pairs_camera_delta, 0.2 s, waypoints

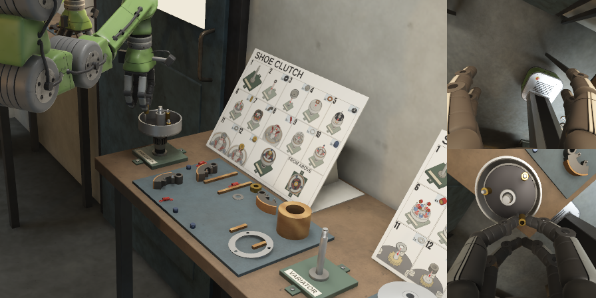R -213 -116 1625, -5 91 42, -19 40 -90, 6, tips 18 -9 147, 18 12 147, -18 6 146, -18 -5 146. L -434 -267 1885, -6 90 43, 82 29 -50, 126, tips 18 74 147, 18 -74 147, -18 -74 147, -18 74 147. Base. Camera 762, 5 -90 -43

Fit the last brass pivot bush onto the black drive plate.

R: position x=-5 y=-4 z=+10 rotation rx=+0.6 ry=-3.2 rz=-1.4 grip=-6 thumb thumb_x=+0 thumb_y=+10 thumb_z=-5 index index_x=+0 index_y=-15 index_z=-6 middle middle_x=+0 middle_y=-11 middle_z=-5 ring ring_x=+0 ring_y=+11 ring_z=-5 | L: position x=+0 y=+1 z=+0 rotation rx=-0.1 ry=+0.0 rz=+0.0 | base forward=+0 left=+0 turn_left=+0.0
